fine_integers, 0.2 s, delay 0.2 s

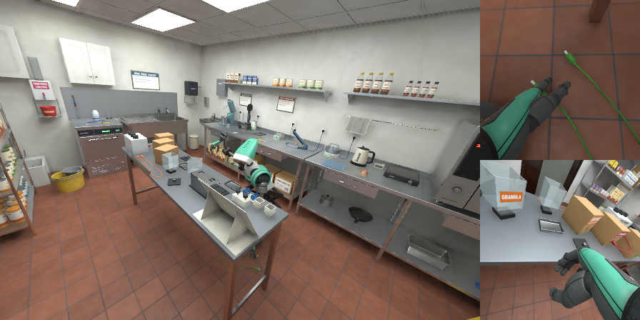R 468 -299 994, 3 14 -99, 98 -18 0, 31, tips 15 24 124, 24 70 125, 6 70 125, -10 40 66, -21 39 60. L 255 315 74, 63 -16 -76, 59 -54 60, 48, tips 69 -88 87, 34 -146 93, 7 -156 99, -25 -146 96, -49 -123 83. Base. Camera 985 1456 1679, -40 -83 -38, -91 39 9
46813,-29944,99439,-23356,-19521,-1712,3115,1455,2374,12441,2395,6987,12528,609,6991,12542,-960,4047,6569,-2128,3886,5969,25469,31523,7427,23037,11672,7150,4826,6861,-8786,8660,3392,-14601,9325,666,-15624,9871,-2457,-14563,9620,-4929,-12314,8289,0,0,0

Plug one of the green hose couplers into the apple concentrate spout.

46803,-29958,99449,-23357,-19519,-1708,3132,1463,2366,12443,2397,6939,12533,607,7007,12547,-961,4049,6574,-2111,3886,5979,25632,31346,8016,23344,11697,6846,5033,6895,-8771,8639,3398,-14512,9400,-213,-16000,8987,-1606,-14966,8924,-4937,-12312,8253,-8,12,3
